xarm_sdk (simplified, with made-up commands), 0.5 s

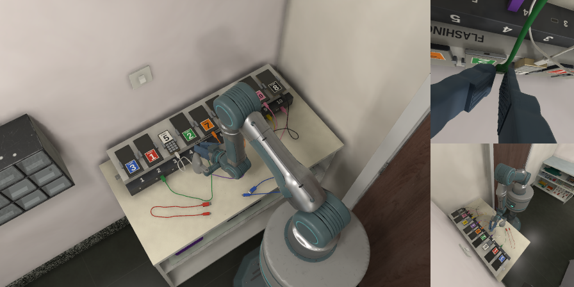R 589 99 949, 83 21 -52, -13 97 18, 10. Base. Camera -120 429 2403, 42 -24 -88, -55 -84 -3
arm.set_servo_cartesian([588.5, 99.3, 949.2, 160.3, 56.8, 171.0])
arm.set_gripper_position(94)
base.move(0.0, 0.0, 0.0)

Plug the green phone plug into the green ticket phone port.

arm.set_servo_cartesian([619.9, 91.2, 926.5, 162.7, 59.9, 167.5])
arm.set_gripper_position(0)
base.move(-0.1, 0.0, 0.0)
